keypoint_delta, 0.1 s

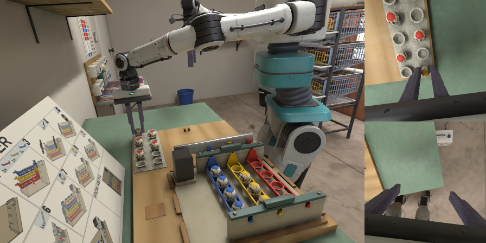R 39 150 1087, 0 100 0, 13 0 99, 128. L -198 343 754, 0 100 0, -98 0 -22, 25. Base. Camera 396, -3 39 92, 100 7 0

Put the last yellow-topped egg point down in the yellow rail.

L506477495505500500496500498 B500500500
